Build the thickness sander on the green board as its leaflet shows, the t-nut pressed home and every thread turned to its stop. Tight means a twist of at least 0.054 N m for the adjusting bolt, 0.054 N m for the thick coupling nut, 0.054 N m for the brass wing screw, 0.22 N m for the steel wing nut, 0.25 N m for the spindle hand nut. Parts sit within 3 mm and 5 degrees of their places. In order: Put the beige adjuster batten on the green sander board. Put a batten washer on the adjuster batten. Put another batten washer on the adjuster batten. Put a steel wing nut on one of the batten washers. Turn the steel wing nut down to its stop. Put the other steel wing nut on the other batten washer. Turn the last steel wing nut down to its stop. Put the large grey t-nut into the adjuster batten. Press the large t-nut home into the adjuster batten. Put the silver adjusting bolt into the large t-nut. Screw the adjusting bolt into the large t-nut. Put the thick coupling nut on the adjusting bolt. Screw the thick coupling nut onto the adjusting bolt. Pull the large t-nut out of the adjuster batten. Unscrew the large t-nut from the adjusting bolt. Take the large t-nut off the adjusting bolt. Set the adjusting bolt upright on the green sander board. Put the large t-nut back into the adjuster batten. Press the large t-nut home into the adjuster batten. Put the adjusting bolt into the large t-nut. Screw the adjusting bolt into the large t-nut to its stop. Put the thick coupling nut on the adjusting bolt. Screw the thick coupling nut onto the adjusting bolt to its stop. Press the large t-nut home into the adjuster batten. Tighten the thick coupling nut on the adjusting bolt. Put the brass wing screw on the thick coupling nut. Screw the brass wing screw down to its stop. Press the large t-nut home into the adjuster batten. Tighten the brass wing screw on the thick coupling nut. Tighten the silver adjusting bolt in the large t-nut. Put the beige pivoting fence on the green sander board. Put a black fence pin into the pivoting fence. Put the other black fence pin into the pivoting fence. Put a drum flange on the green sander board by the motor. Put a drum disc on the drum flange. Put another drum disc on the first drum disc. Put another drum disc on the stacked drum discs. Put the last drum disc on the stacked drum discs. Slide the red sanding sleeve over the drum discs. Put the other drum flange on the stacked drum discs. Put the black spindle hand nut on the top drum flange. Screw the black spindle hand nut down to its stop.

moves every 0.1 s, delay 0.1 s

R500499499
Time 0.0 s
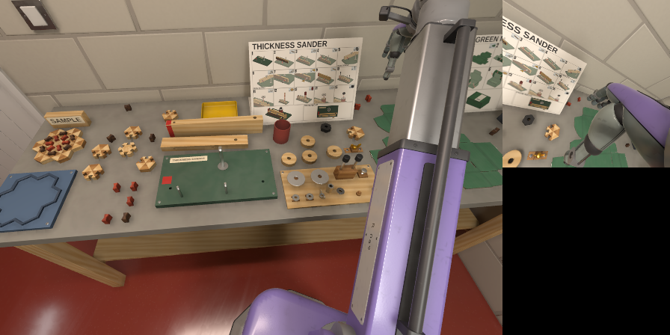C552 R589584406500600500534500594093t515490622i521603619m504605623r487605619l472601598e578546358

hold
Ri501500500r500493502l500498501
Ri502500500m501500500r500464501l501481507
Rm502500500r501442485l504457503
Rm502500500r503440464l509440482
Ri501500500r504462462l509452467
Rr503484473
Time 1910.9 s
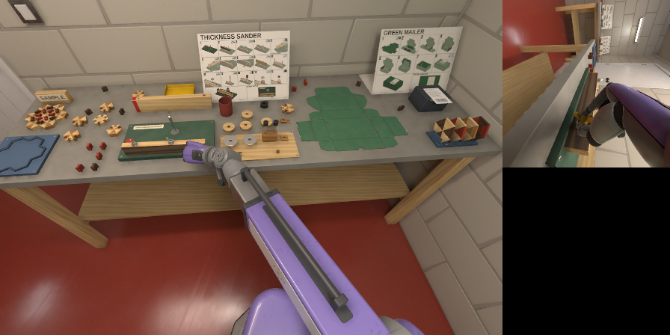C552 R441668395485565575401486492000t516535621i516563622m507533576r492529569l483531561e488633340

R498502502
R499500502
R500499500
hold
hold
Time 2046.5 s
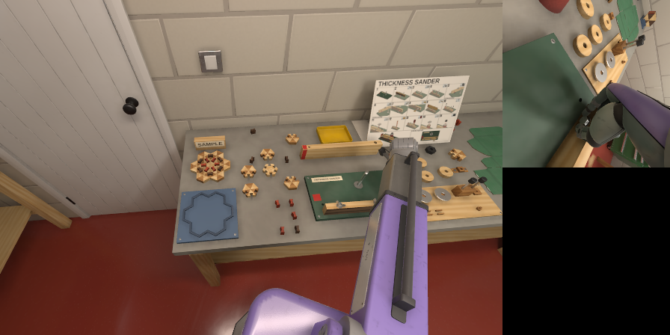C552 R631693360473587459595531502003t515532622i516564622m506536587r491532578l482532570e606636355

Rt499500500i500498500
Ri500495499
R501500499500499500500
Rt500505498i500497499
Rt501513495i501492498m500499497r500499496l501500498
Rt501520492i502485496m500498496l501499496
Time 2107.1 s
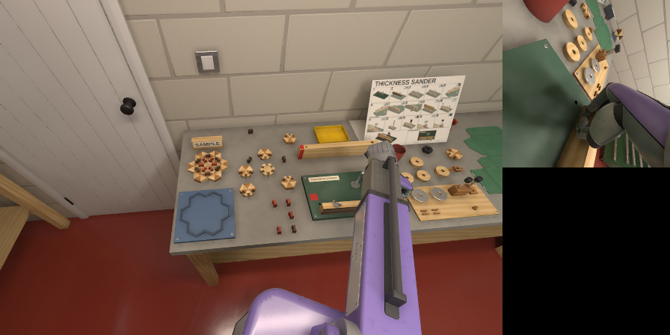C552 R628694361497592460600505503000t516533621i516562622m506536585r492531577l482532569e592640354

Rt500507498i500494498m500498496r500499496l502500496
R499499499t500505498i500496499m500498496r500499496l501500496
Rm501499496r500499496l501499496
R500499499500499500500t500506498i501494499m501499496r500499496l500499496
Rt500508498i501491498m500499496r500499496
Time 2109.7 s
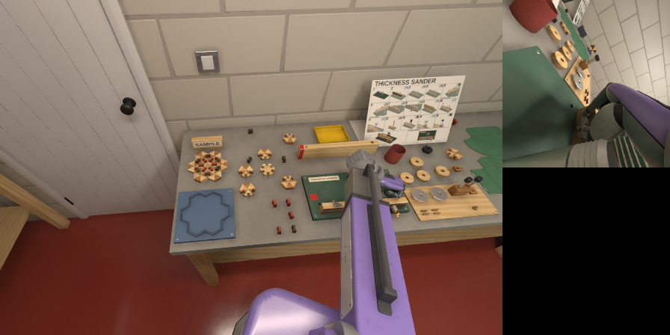C552 R627694361525589463597474503000t515534621i516562622m507533570r492529564l483531557e580648352

R500499498500500499500t503510497i502487497l501500501
R500500498500500495500t503512496i502486496
R499500498501500490500t503513495i502484495l501500500
R498500498501500487500t502514494
R498500498501500487500t502514495
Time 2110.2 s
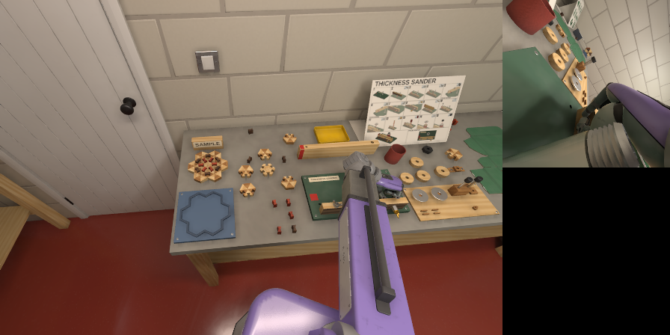C552 R627694361533587463594466503000t515535621i516562622m507533570r492529564l483531557e578650352

R498500498501500488500
R499500499501500490500
R499500499501500494500
hold
R501500498
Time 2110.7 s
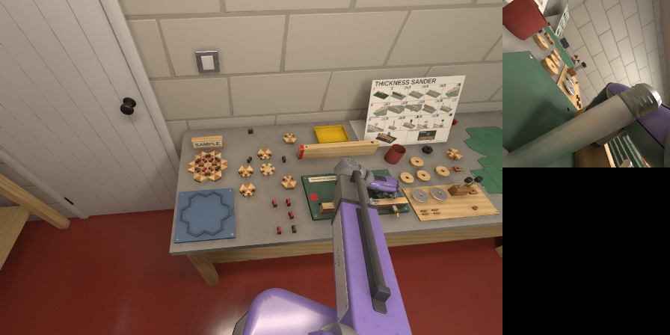C552 R627694361546582465588452503000t515535620i516562622m507533570r492529564l483531556e573657352

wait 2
R502500498499500505500t501507498i501491498
R502500498499500509500t500501500i500501500r500500501
R502499498499500509500t500499500r500500501
R502500499500500507500r500500499
R502500500500500506500t500499500i500500499r500500499
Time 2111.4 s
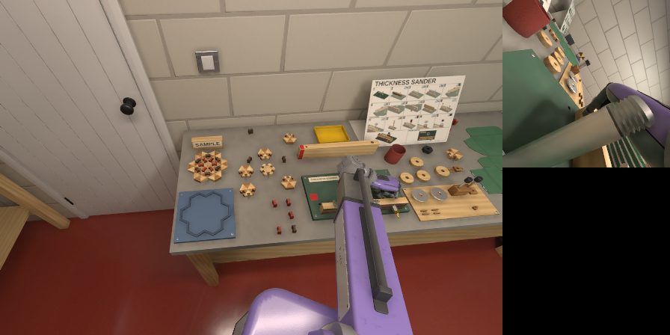C552 R627694361539585464591460503000t515534621i516564622m507533570r492529565l483531557e575654352

R502499500500500505500t500499500i500501500
R501499500t500495500i500505501m500500501r500500501l500500501
R501499499500500501500t500489500i499509501m500502505r499500503l500500502
Rt500490501m500501510r499501509l499500508
R500499499m499502512l500499508
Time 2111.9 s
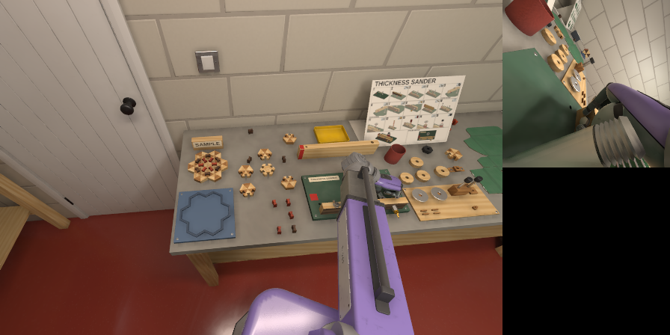C552 R627694361533587463594466503008t515528621i515570623m507533572r492529566l483531557e577651352

Rr500501506l500501509
Ri500502499m500501503r500502504
R501500499500500503500i500502499m500501503r500501503l500502504
R503499499498500515500i500502499m500501503r499501502
R506499500497501529500l500501502
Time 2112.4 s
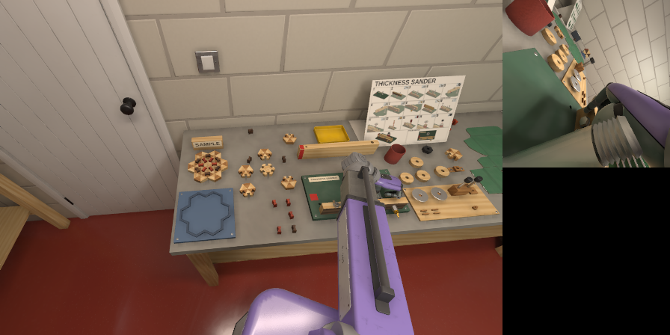C552 R627694361532587463594467503018t515521622i515574623m507535583r492531576l482531568e577651352

R507498501497500537500m500501502r500500501l500501502
R506499501498500536500
R504498501499500524500i500499500
Rl500500501
Ri500499501
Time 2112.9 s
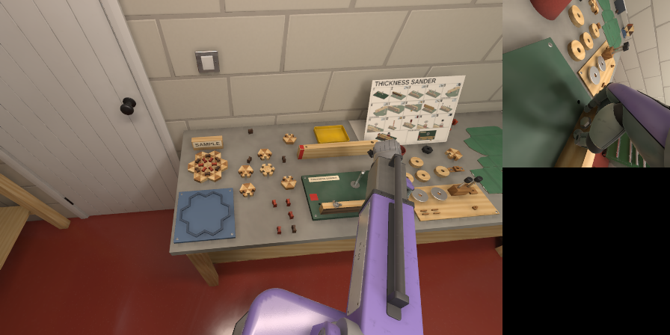C552 R628694362486590459598517504019t515522622i515575622m506537587r491531579l482533570e597638355

R500499499500500500500
hold
hold
hold
R500496500
R500490502
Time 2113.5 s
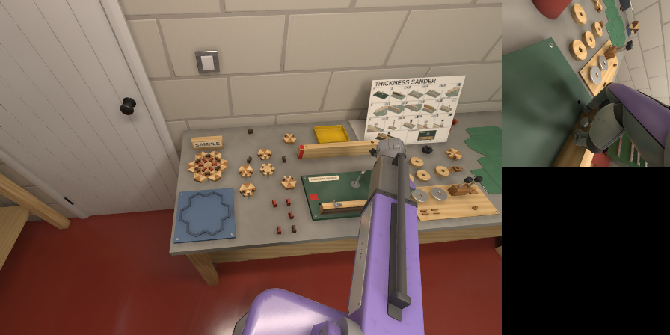C552 R628694362484590459598519503018t515521622i515574623m506537587r492531579l482532570e598638356

R500482504
R500478504
R500483503
hold
hold
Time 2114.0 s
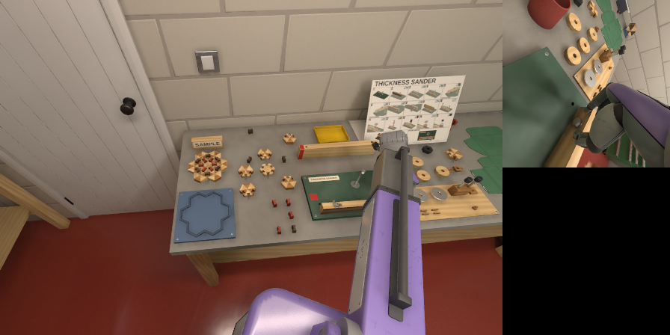C552 R628686364484590459598519503018t515521622i515574623m506537587r492531579l482532570e598632357

hold
Ri500501500m500500501
Rt500493502i501509500m499505509
Rt500482502i504520498m498522527
R500499499t501476501i505525496m499552534
Rt501476499i506521496m501560525
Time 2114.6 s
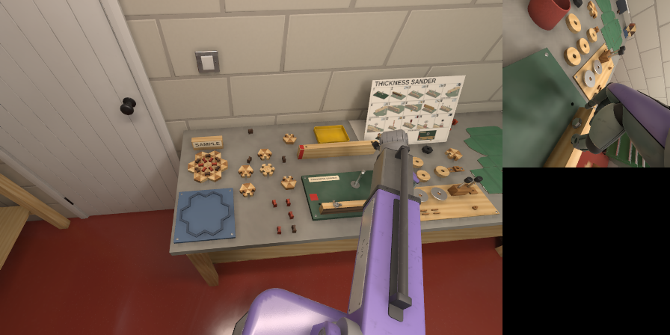C552 R628686364484590459598519503043t515510624i518588623m505549606r492531579l482532570e598631357

Rt500484498i505511497m502540509
Rm501522500
hold
hold
R505501508504488502500t500504500i500497501m500495500
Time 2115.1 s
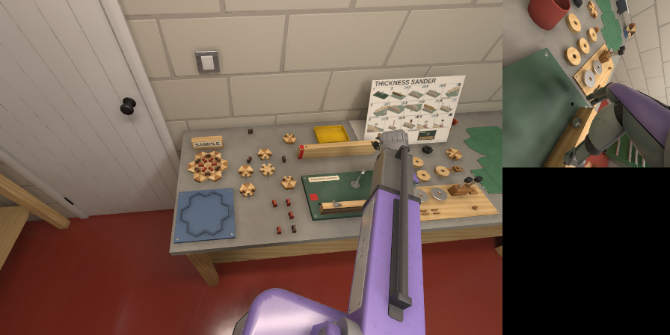C552 R628686364484590459598519503093t515490622i523603619m506604623r492531579l482532570e598631357

R508502518507476503500t500507500i500494502m500491500
R504500533510467504500t500510500i500492503m500489500
R496498543511465505500t500510500i500493502m500489500
R487495549511466505500t500511500i500493502m500489500
R481493550511468504500t500511500i500492502m500489500
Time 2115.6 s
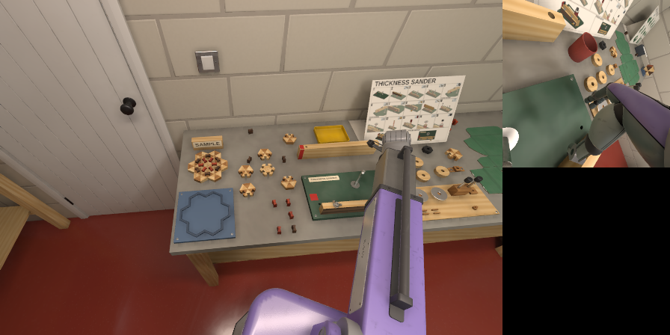C552 R629687379495594466585522549076t515501622i523594622m506591623r492531579l482532570e599630356

R476492549510470504500t500510500i500490501m500489500
R473491546510472504500t500508500i500489501m500489500
R471490544509473504500t500506500i500489500m500495500
R468489543509473504500t500505500i500491500m500496500
R465488541509473505500t500506500i500494500
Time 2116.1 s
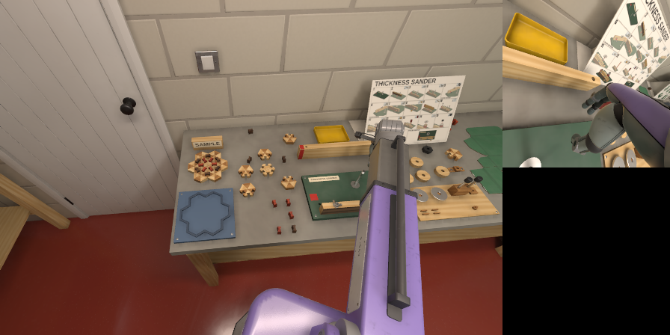C552 R616683403503598480549516586047t515515622i523579623m506576623r492531579l482532570e595627363

R463488539510472505500t500499500i500502500m500497500r500500499
R461488535510471505500t501507498i500499499m500495498r500500497l501500499
R460490532509472505500t500498500i500498500m500500499r500500499l500500501
R465498526508477504500t500502500i500497500m500501500l500500501
R474505519506484503500t500503500m500500501l500500501
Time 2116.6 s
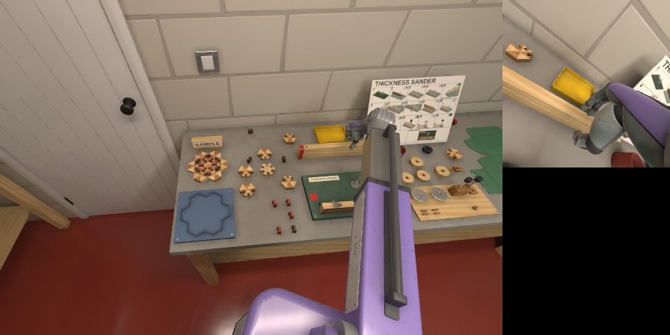C552 R597678422502600495503505600039t515519622i523575623m506573622r492531578l482532570e592625372

R486506509504491502500t501513497i500495499m500495499r500499496l501500498
R495502503t500501500i501500500m500501500r499500500l501500500
Ri500501500l500500501
R500499499r500500501
hold
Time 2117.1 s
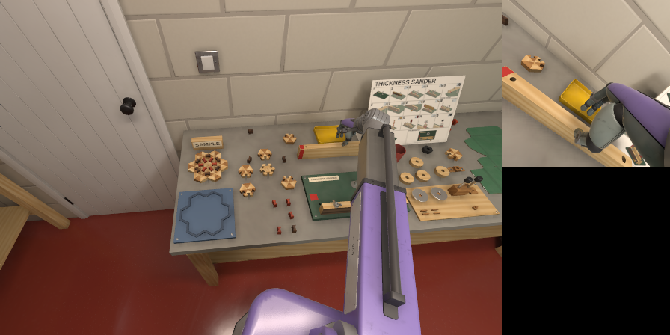C552 R592680426500600500492500600036t515522622i524573623m506573623r491531578l481532570e590628375

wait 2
R500505499
R500512498
R500517498
R500517498
R500516499
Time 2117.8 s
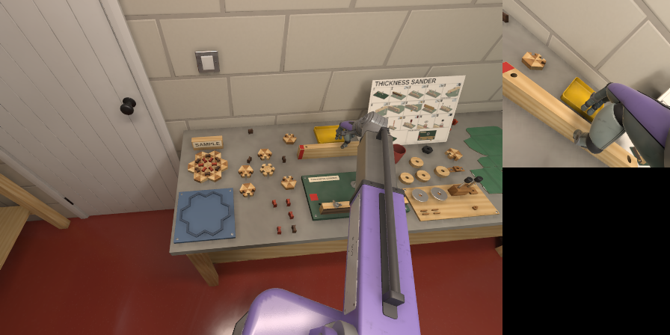C552 R592684426500600500492500600038t515521622i523574623m506574623r491531578l481532570e590631375

R500512499
hold
hold
R500499499
hold
hold
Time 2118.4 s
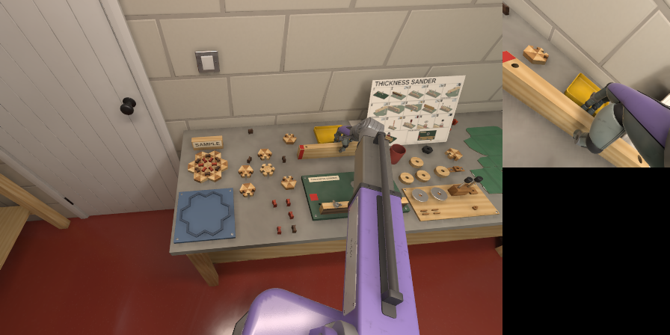C552 R592690426500600500492500600038t515521622i523574623m506574623r491531578l481532570e590636375

Rt500504500i500496500m500497500
Rt500506500i500495500m500496500
Ri500494500m500496500
Rt500504500i500494500m500496500
Rt500504500i500494500m500496500
Rt500504500i500494499m500496500
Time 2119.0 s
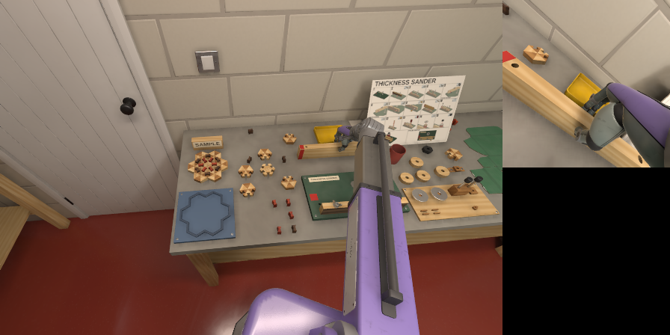C552 R592690426500600500492500600026t515527622i523567623m506569623r491531578l481532570e590636375

Rt500499500i500499500m500496500
Rm500495500
Rt500505498i500496499m500499499
Rt501515496i499492498m500496498r500499497l501500498
Rt502522493i499489498m500493497r500499496l502499496
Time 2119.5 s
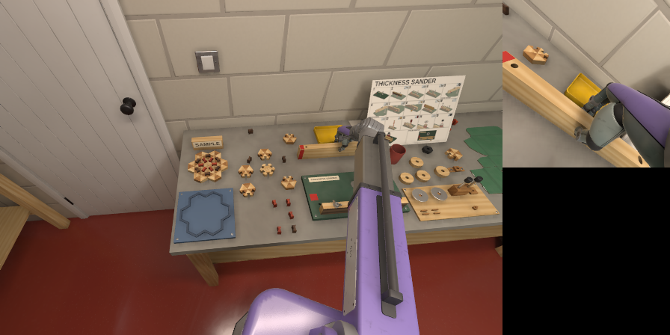C552 R592690426500600500492500600023t515527622i524565623m506566623r491531578l481532570e590636375

Rt502522492i498488497m500490496r500499496
Rr500499496l502500496
Ri498487497r500499496l502500496
Rr500499496l501500496
Rr500499496l501499496
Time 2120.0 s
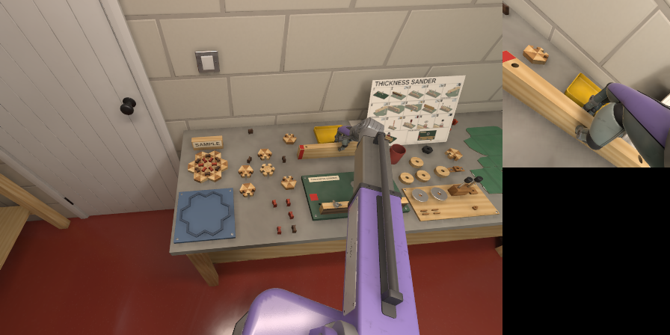C552 R592690426500600500492500600020t515529622i524565623m507565622r492529573l483531564e590636375

Rr500499496l500499496
Rr500499496
R500496499r500499496l500500498
R500492499
R500486499r500500497l501501499
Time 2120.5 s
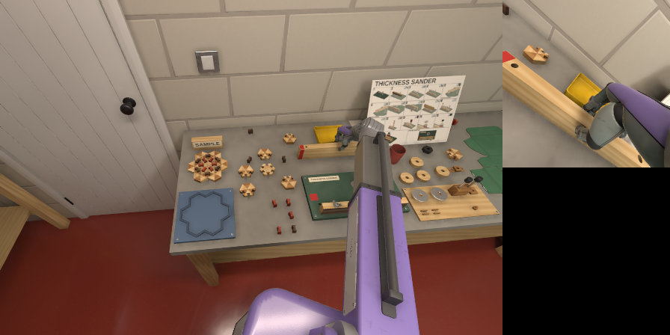C552 R592689426500600500492500600021t515529622i524565623m507565622r492528567l483530558e590636375

R501481498
R501474497
R501468496t503521492r500501497
R501464493
R501462492
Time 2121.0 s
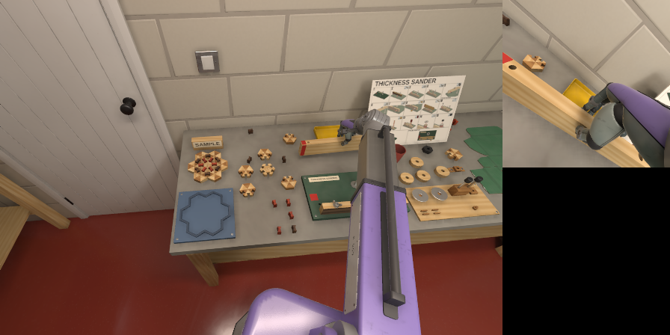C552 R592678425500600500492500600021t515529622i524565623m507565622r492528565l484531557e590628374

R501463494
R500465497
R500463499
R500460499
R501462499
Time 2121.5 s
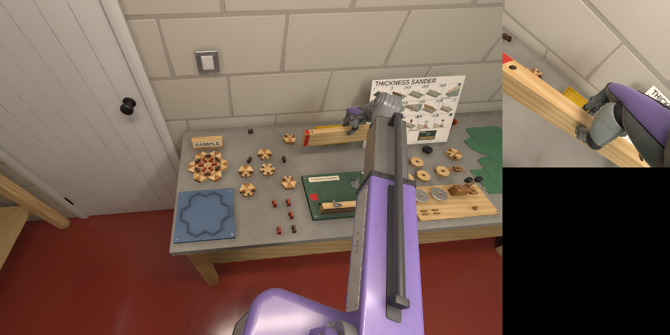C552 R592660423500600500492500600021t515529622i524565623m507565622r492529565l484531557e590613372

R501469499
R501481499
Rt504521493
hold
hold
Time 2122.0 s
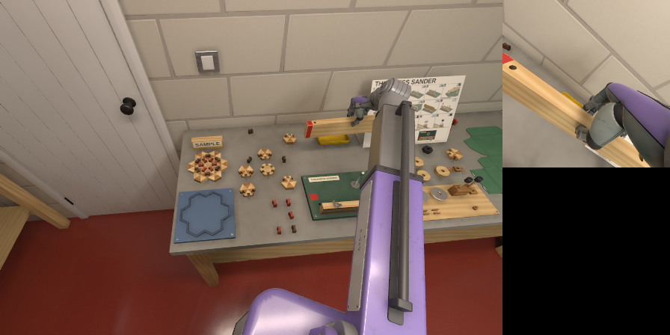C552 R592651423500600500492500600021t515529622i524565623m507565622r492529565l484531557e590603372

hold
B499497500
B497488500
B494476500
B490463500
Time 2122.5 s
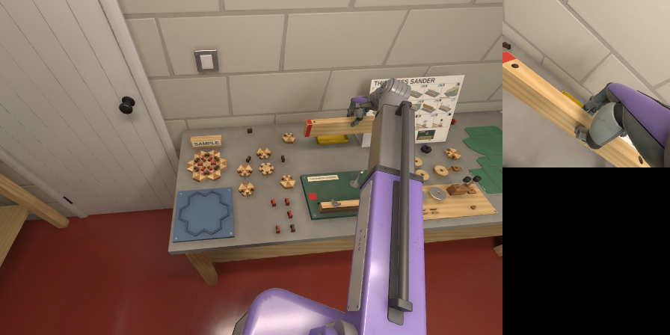C552 R593651423500600500492500600021t516529622i524565623m507565622r492529565l484531557e590603372

B487451500
B485443500
B484438500
B483436500
B484438500
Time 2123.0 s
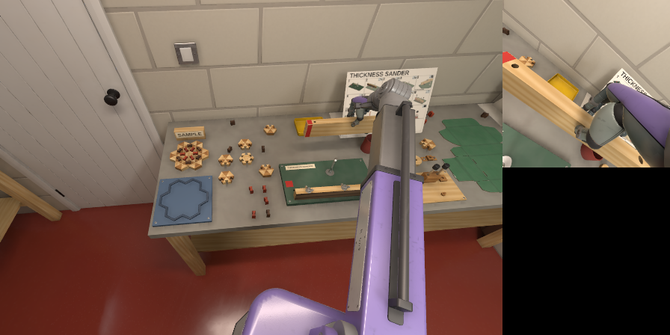C552 R593651423500600500492500600021t516529622i524565623m507565622r492529565l484531557e587603374

B485442500
B487450500
B489459500
B492470500
B496484500
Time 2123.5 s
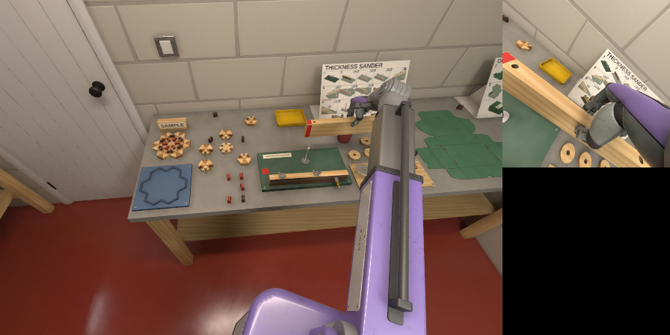C552 R592651424500600500492500600021t516529622i524565623m507565622r492529565l484531557e588603374

hold
hold
hold
hold
R498498497
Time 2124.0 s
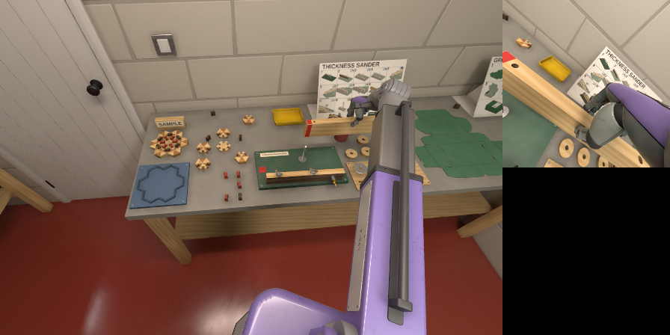C552 R592651423500600500492500600021t516529622i524565623m507565622r492529565l484531557e590603372

R486502490
R473507483
R463510477
R459511475
R457512473
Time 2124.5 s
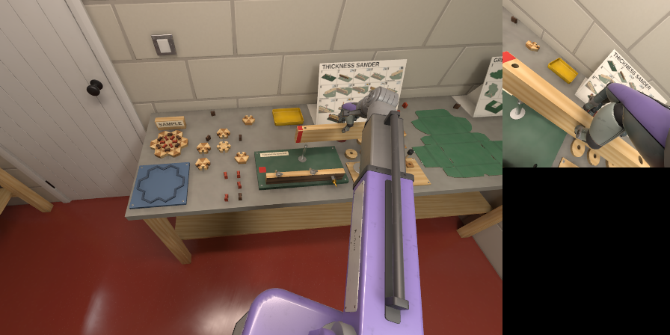C552 R581655417500600500492500600021t516529622i524565623m507565622r492529565l484531557e582606367

R458512473
R459514474
R459515475
R459517475
R462519476
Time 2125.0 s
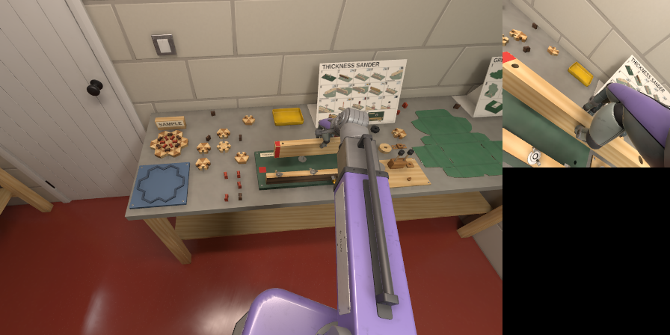C552 R560663405500600500492500600021t516529622i524565623m507565622r492529565l484531557e563613353

R470524481
R480526487
R490518493
hold
hold
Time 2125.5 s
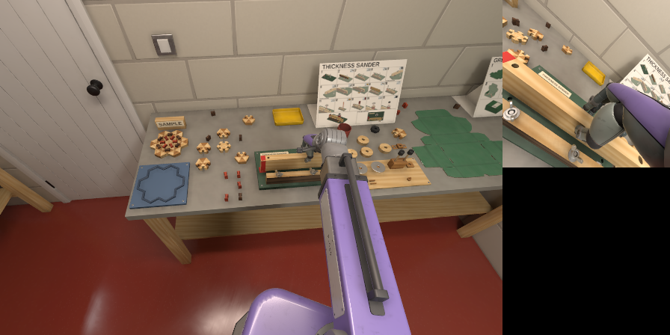C552 R548674398500600500492500600021t516529622i524565623m507565622r492529565l484531557e552622345

hold
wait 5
R502497498
hold
hold
R501498499
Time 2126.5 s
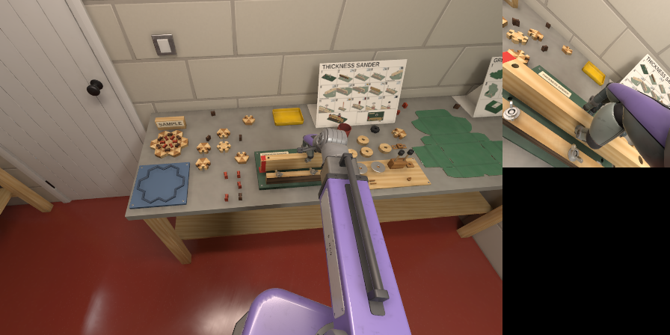C552 R548674398500600500492500600021t516529622i524565623m507565622r492529565l484531557e552622345

hold
hold
R501502499499500501500
R501507499498499502500
R501511498t502521492m499491497
R501512498
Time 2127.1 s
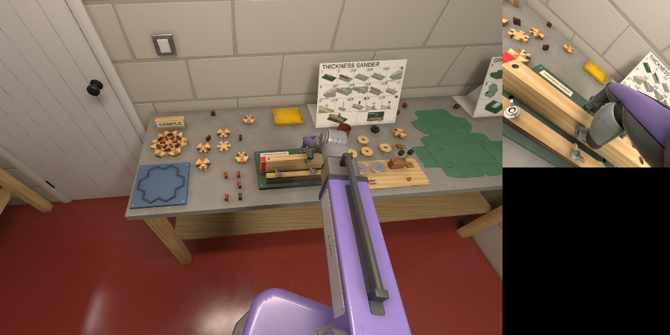C552 R549676398498600498491502600021t516529622i524565623m507565622r492529565l484531557e553623346

R501512498
R501511498
R501509497
R501507498
R501504498
